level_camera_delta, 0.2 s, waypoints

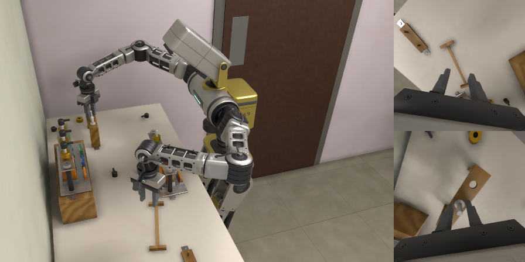R -472 1001 1605, 0 100 0, 42 0 91, 30. L -131 960 992, 0 100 0, -87 0 50, 42. Base. Camera 1983, 2 56 83, 100 -3 0

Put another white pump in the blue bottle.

R500500500500500500478 B500500500
